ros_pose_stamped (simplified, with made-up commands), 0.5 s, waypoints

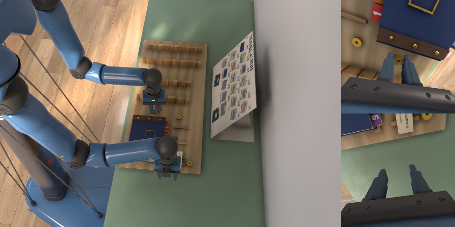R 514 -202 100, 0 0 -100, 100 -6 0, 48. L 445 121 75, 0 0 -100, -100 -7 0, 20. Base. Camera 545 -805 1399, -2 57 -82, 100 4 0
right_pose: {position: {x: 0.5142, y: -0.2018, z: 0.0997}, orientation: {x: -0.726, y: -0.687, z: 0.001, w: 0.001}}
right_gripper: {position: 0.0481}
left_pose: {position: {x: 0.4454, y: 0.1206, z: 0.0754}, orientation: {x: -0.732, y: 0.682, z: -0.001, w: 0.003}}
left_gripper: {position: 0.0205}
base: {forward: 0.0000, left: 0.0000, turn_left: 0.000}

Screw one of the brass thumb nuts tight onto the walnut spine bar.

right_pose: {position: {x: 0.5135, y: -0.2018, z: 0.1003}, orientation: {x: -0.727, y: -0.686, z: 0.001, w: 0.002}}
left_pose: {position: {x: 0.3692, y: 0.0953, z: 0.1021}, orientation: {x: -0.889, y: 0.458, z: -0.002, w: 0.000}}
left_gripper: {position: 0.0000}
base: {forward: 0.0001, left: 0.0000, turn_left: 0.000}
